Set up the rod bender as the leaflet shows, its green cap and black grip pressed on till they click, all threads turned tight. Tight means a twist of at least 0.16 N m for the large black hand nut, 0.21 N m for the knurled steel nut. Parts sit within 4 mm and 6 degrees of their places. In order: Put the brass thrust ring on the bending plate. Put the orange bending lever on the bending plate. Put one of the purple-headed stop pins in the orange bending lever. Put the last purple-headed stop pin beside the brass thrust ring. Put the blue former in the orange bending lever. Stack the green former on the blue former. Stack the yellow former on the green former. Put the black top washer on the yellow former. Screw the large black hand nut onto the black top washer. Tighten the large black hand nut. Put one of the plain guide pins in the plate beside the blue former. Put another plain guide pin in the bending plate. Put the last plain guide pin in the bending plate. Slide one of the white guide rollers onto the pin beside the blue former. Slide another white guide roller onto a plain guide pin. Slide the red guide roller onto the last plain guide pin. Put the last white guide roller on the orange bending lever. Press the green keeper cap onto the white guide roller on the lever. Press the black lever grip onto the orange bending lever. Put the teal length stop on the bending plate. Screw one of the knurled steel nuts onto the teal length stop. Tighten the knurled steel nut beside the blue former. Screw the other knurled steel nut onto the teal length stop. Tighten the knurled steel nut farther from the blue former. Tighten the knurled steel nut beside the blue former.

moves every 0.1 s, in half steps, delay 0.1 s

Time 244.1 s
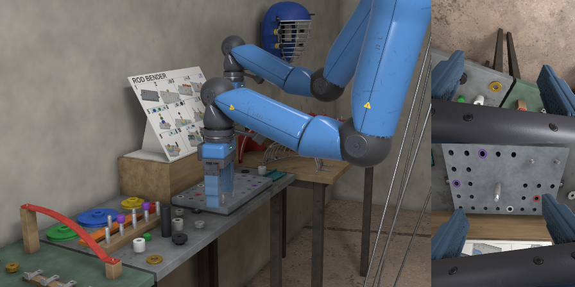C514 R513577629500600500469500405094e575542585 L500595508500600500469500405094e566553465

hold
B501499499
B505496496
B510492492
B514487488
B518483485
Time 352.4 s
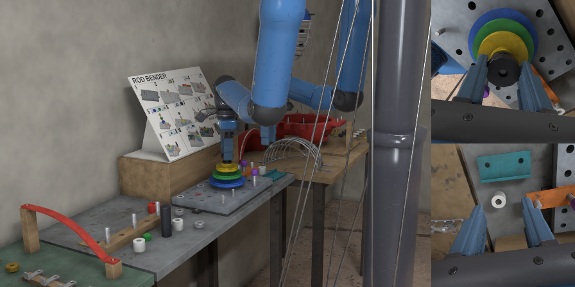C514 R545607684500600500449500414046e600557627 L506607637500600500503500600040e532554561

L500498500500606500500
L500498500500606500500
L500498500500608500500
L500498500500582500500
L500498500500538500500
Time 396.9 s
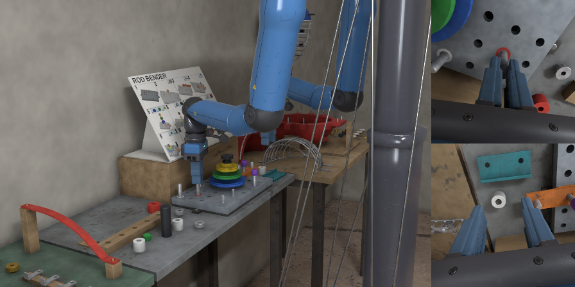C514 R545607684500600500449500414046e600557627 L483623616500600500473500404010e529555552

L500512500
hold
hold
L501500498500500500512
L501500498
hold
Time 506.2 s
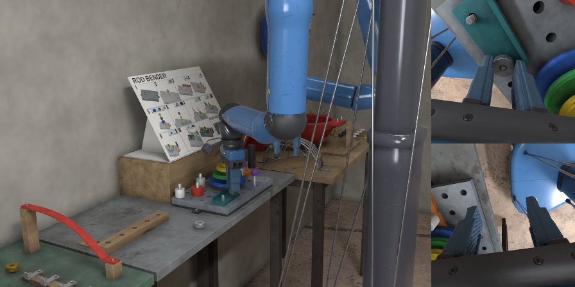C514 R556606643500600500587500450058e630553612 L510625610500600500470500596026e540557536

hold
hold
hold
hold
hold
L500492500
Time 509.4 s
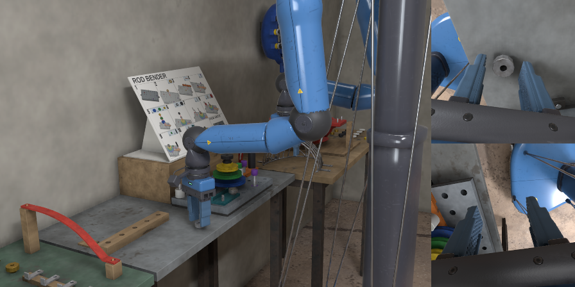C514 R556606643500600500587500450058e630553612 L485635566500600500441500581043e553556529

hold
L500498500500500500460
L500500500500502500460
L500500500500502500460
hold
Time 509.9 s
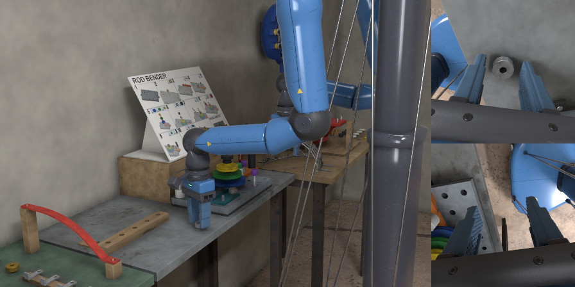C514 R556606643500600500587500450058e630553612 L485635566500600500441500581031e553556529

L500498500500498500469
hold
hold
L500500500
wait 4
L502484501500498500500
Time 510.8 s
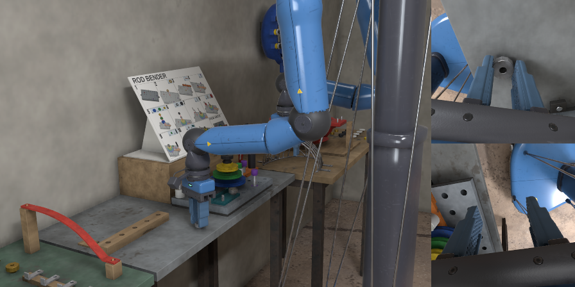C514 R556606643500600500587500450058e630553612 L485635566500600500441500581026e553556529

L504466508500496500500
L517454528500490500500
L530448549500486500500
L541454568501488498500
L547464581501488498500
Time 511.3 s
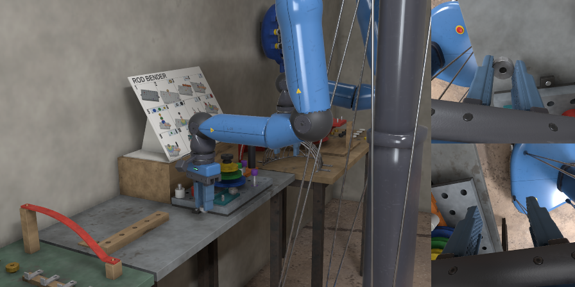C514 R556606643500600500587500450058e630553612 L491623576500600500434500575026e553556526

L546474586501488498500
L545482580501490498500
L536492562501490498500
L524500540501490498500
L512502518
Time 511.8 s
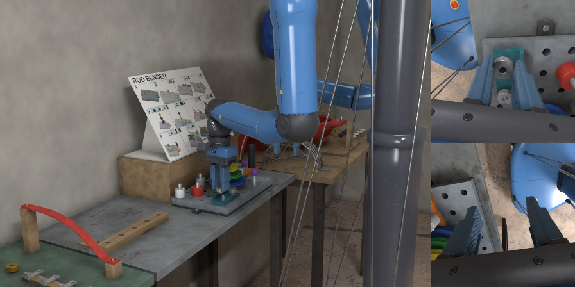C514 R556606643500600500587500450058e630553612 L502619595500600500426500568026e545557528

hold
hold
hold
L499508502
L498516503
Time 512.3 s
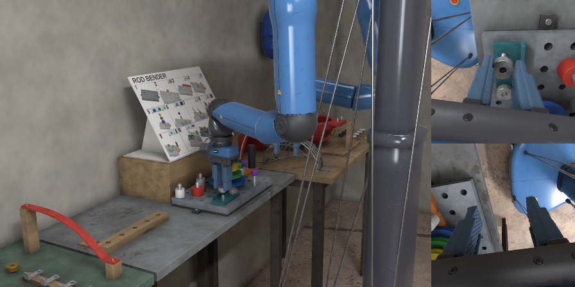C514 R556606643500600500587500450058e630553612 L502620595501600500426500567026e545557528

L498520503
L499520502
L500518500
L500514500
hold
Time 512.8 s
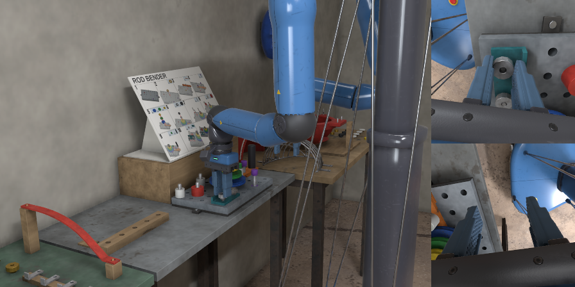C514 R556606642500600500587500450058e630553612 L502625596501600500426500567026e544557529

hold
hold
L499504502502544501500
L499504502502588501500
L500504500502604501500
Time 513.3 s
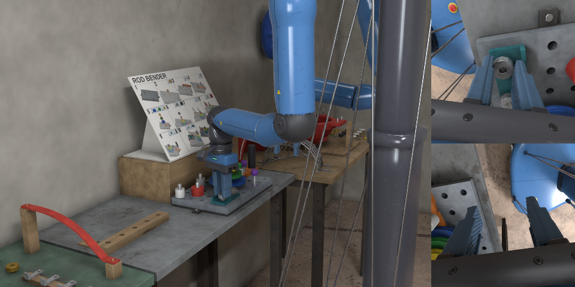C514 R556606642500600500587500450058e630553612 L502625596500600500452500588026e544557529

L500504500502606501500
L500504500502606501500
L500504500502606501500
L500504500502606501500
L500504500500598500500
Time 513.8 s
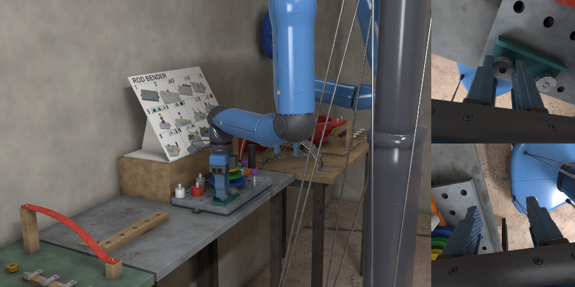C514 R556606643500600500587500450058e630553612 L502625596500600500548500587026e544557529

L500504500501562498500
hold
L500504500500504500500
hold
hold
L499504497500500500510
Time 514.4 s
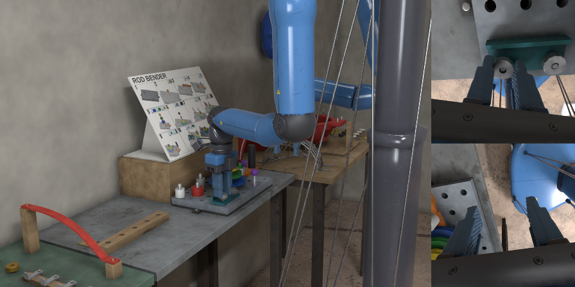C514 R556606642500600500587500450058e630553612 L502625596500600500570500571026e544557529

L499504497500500500508
hold
L500502500
L500500500500494500500
L500500500500454500500
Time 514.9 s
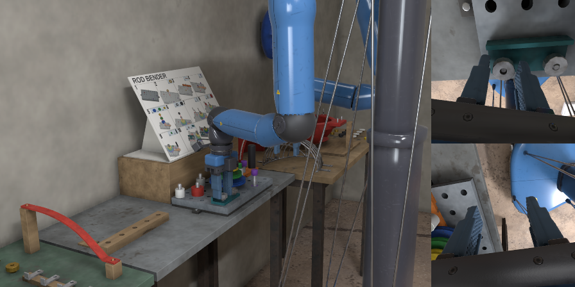C514 R556606643500600500587500450058e630553612 L502626596500600500569500572034e544557529

L500498500500414500500
L500498500500398500500
L500500500500394500500
L500500500500392500500
L500500500500394500500
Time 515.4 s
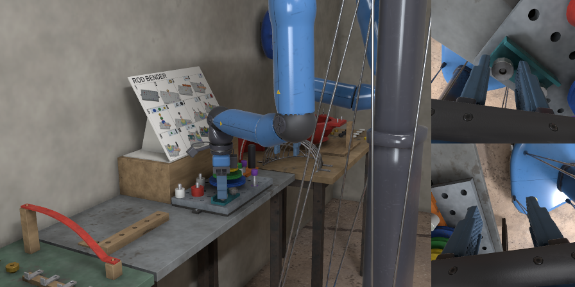C514 R556606643500600500587500450058e630553612 L502625596500600500482500598034e544557529

L500500500500394500500
L501500498500394500500
L501500498500394500500
L500500500500394500500
L500498500500394500500
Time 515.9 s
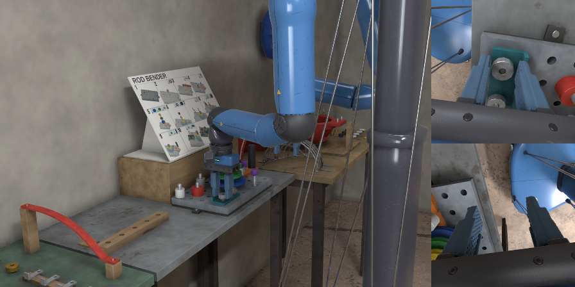C514 R556606643500600500587500450058e630553612 L502626596500600500406500535034e545557529

L500498500500394500500
L502500501498394499500
L502500501498394499500
L500500500500394500500
L500500500500392500500
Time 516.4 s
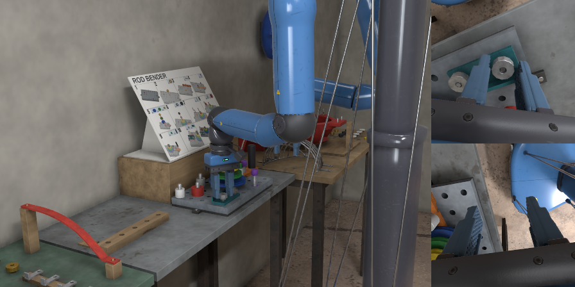C514 R556606643500600500587500450058e630553612 L502625596500600500421500438034e544557529

L500500500500392500500
L500500500500394500500
L500500500500394500500
L500500500500394500500
L500500500500394500500
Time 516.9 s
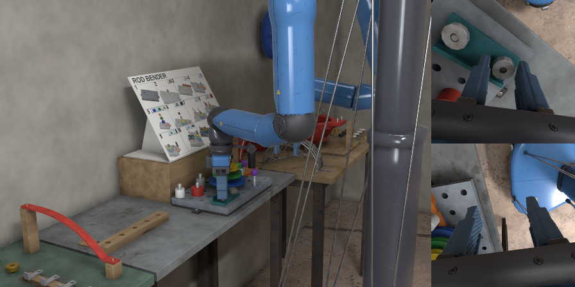C514 R556606643500600500587500450058e630553612 L502626596500600500513500401034e544557529

L500498500500394500500
L500498500500394500500
L500500500500394500500
L500500500500394500500
L500500500500394500500
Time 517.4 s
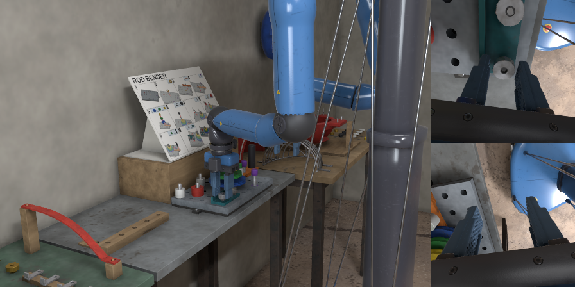C514 R556606643500600500587500450058e630553612 L502625596500600500591500459034e544557529

L500500500500394500500
L500500500500400500500
L500500500500438500500
L500500500500480500500
hold
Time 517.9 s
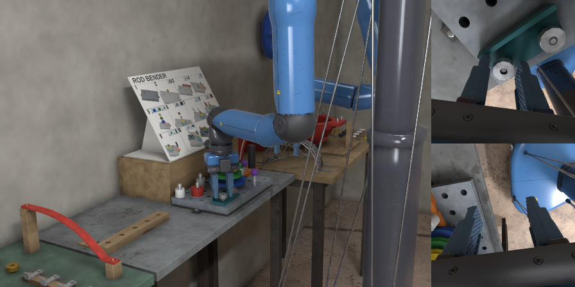C514 R556606643500600500587500450058e630553612 L502626596500600500596500527034e544557529

L500498500500500500466
hold
hold
hold
L498500499
hold
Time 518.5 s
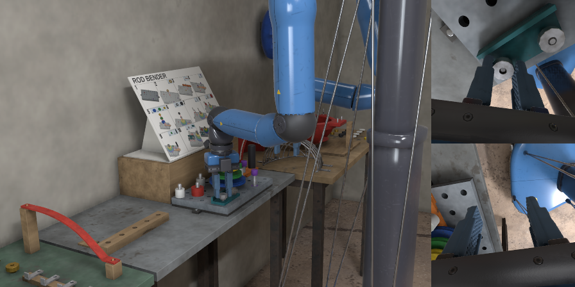C514 R556606643500600500587500450058e630553612 L502625596501600500596499527026e545557529

L498500499499508502500
L498500499499546502500
L498500499500586500500
L498500499500604500500
L498500499502608501500
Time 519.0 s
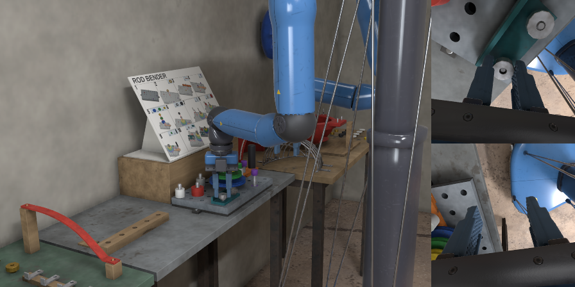C514 R556606643500600500587500450058e630553612 L502625596501600500596499472026e544557529

L498500499502608501500
L498500499502606501500
L498500499502608501500
L498500499501608503500
L497500501501608503500
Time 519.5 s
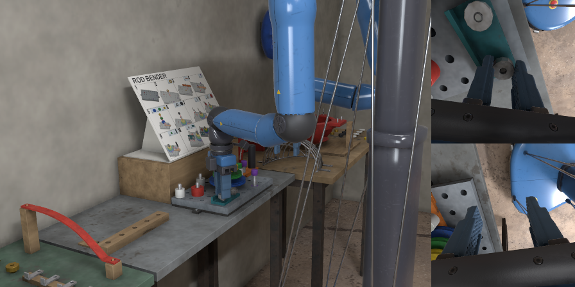C514 R556606643500600500587500450058e630553612 L502625596500600500526500403026e544557529

L497500501502608501500
L497500501502606501500
L497500501502606501500
L497500501502608501500
L497500501502608501500
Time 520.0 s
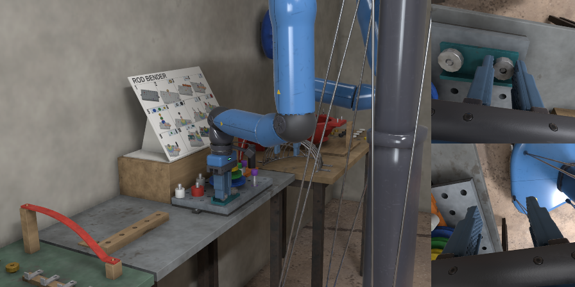C514 R556606643500600500587500450058e630553612 L502626596500600500430500428026e544557529

L497500501502606501500
L497498501501606498500
L497498501501608498500
L499498502502608501500
L499498502500606500500
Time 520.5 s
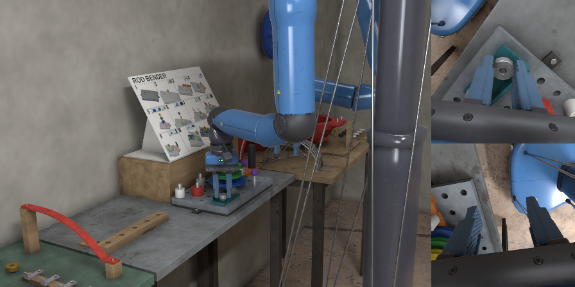C514 R556606643500600500587500450058e630553612 L502626596500600500403500523026e545557529

L499498502501606498500
L499498502503606499500
L499498502500608500500
L499498502500608500500
L500498500502606501500
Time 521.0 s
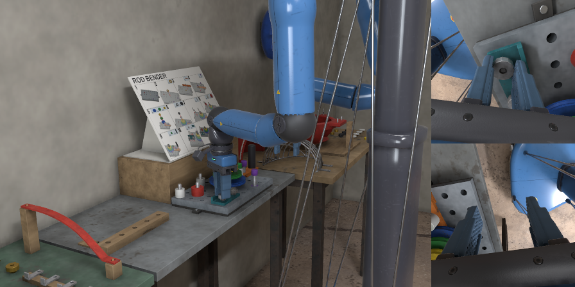C514 R556606643500600500587500450058e630553612 L502626596500600500469500595026e544557529

L500498500502606501500
L500498500500606500500
L500498500500606500500
L500498500502600501500
L500498500500562500500
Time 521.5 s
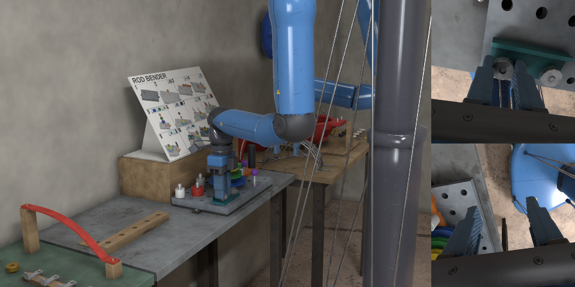C514 R556606643500600500587500450058e630553612 L502626596500600500564500577026e544557529

L500498500500520500500
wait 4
L498496499
hold
hold
L498496499500500500510
L498496499500500500508
hold
hold
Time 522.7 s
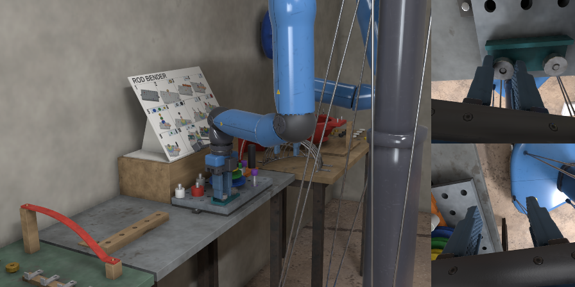C514 R556606643500600500587500450058e630553612 L502626596500600500570500571026e544557529

hold
hold
L500500500500476500500
L500500500500432500500
L500500500500402500500
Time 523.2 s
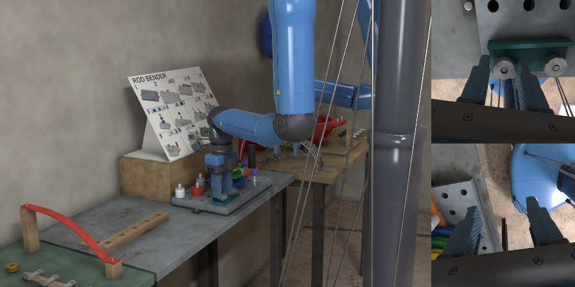C514 R556606643500600500587500450058e630553612 L502625596500600500559500581034e544557529

L501500498500394500500
L501500498500394500500
L500500500500394500500
L500498500500394500500
L502498501500394500500
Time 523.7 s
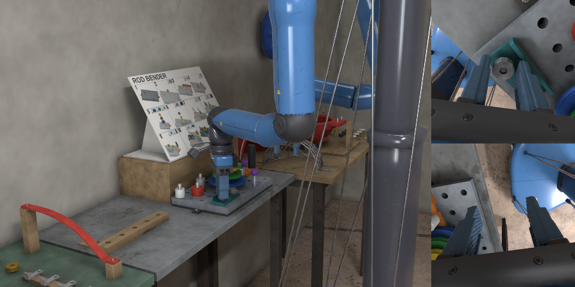C514 R556606643500600500587500450058e630553612 L502625596500600500462500593034e545557529

L502500501500394500500
L500500500500394500500
L500500500500394500500
L500500500500394500500
L500500500500394500500
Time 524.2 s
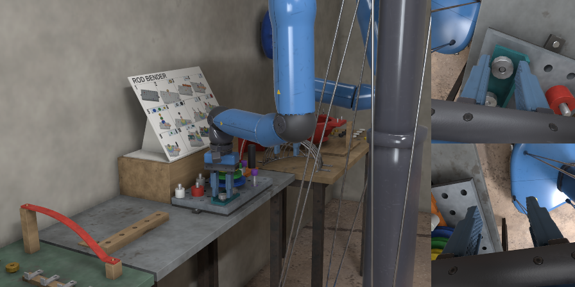C514 R556606643500600500587500450058e630553612 L502625596500600500401500516034e545557529

L500498500500392500500
L500498500501394498500
L500500500501394498500
L500500500500394500500
L500500500500394500500
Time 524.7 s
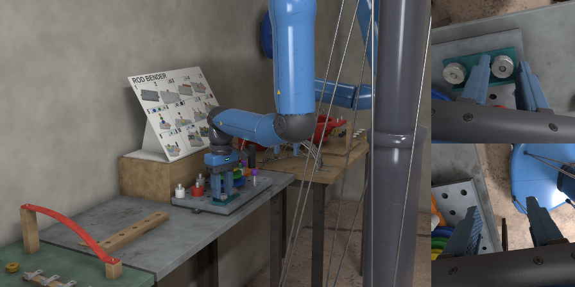C514 R556606643500600500587500450058e630553612 L502625596500600500436500423034e545557529

L500500500500394500500
L500500500498394499500
L500498500500394500500
L500498500500392500500
L500500500500392500500
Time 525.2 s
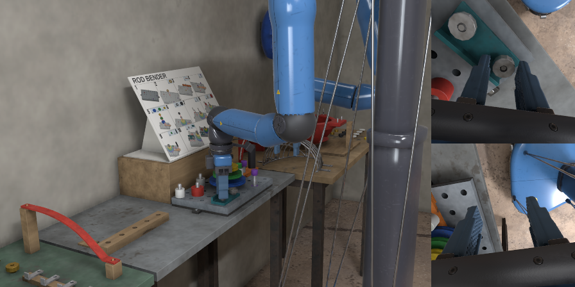C514 R556606643500600500587500450058e630553612 L502625596500600500532500405034e545557529

L500500500500394500500
L500500500500394500500
L500500500500394500500
L500500500500394500500
L500500500500392500500
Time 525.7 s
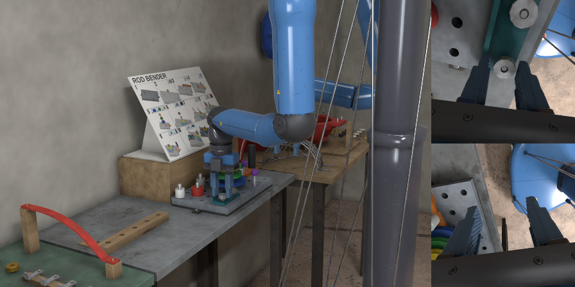C514 R556606643500600500587500450058e630553612 L502625596500600500598500479034e544557529

L500500500500418500500
L500498500500462500500
hold
hold
L501500498500500500466
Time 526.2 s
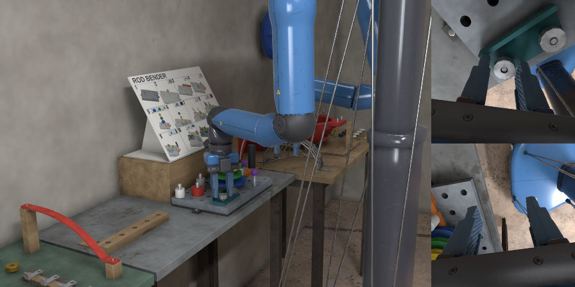C514 R556606643500600500587500450058e630553612 L502625596500600500596500526034e544557529

hold
L500500500
hold
hold
hold
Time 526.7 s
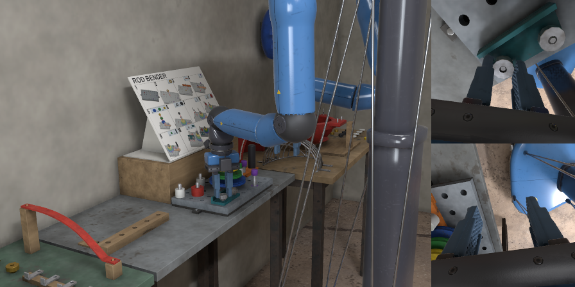C514 R556606643500600500587500450058e630553612 L502625596500600500596500527026e545557529

L497500501500526500500
L497500501500568500500
L497500501502598501500
L497500501502606501500
L497500501502608501500
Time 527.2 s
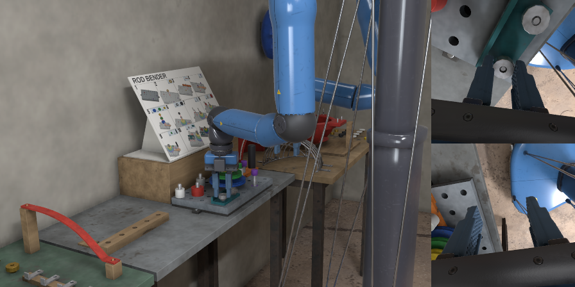C514 R556606643500600500587500450058e630553612 L502625596501600500593499463026e545557529

L497500501502608501500
L497500501502608501500
L498498499502608501500
L498498499502608501500
L498498499502608501500
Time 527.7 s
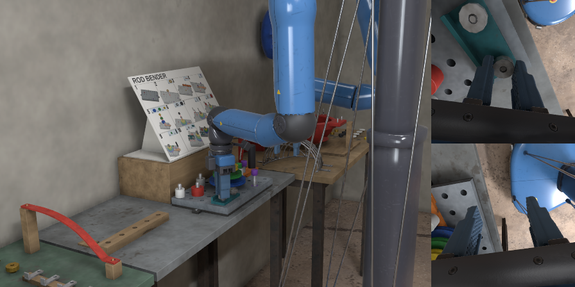C514 R556606643500600500587500450058e630553612 L502625596501600500516500401026e544557529

L498498499502608501500
L498498499502608501500
L498498499502608501500
L498498499502608501500
L498498499502608501500
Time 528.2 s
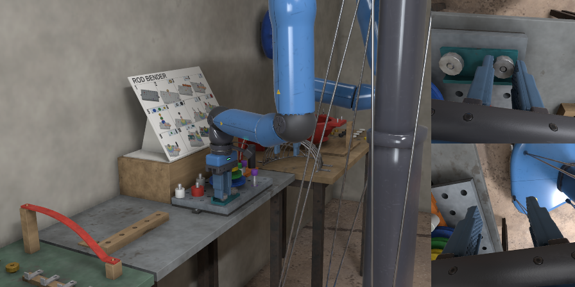C514 R556606643500600500587500450058e630553612 L502625596500600500424500435026e544557529

L498498499500608500500
L498498499500608500500
L498498499500608500500
L498498499500608500500
L498498499500608500500
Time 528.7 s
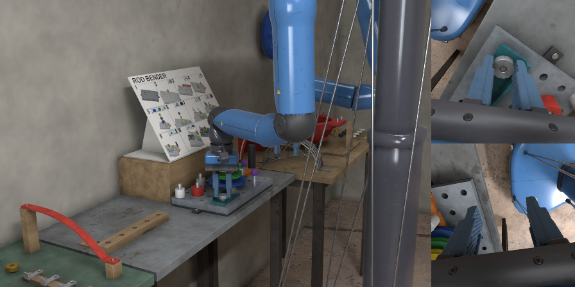C514 R556606643500600500587500450058e630553612 L502625596500600500405500532026e545557529

L498498499500608500500
L498498499500608500500
L497498498500608500500
L497498498500608500500
L497498498500608500500
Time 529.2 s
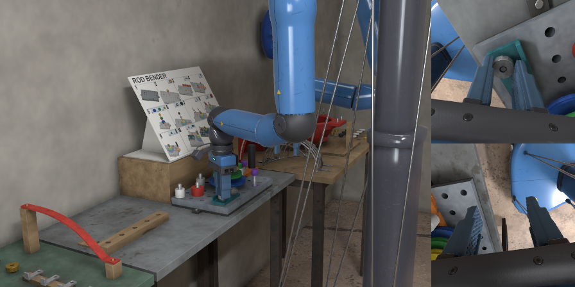C514 R556606643500600500587500450058e630553612 L502625596500600500478500598026e545557529

L497498501500608500500
L497498501500608500500
L497498501502608501500
L497498501502584501500
L497498501500540500500
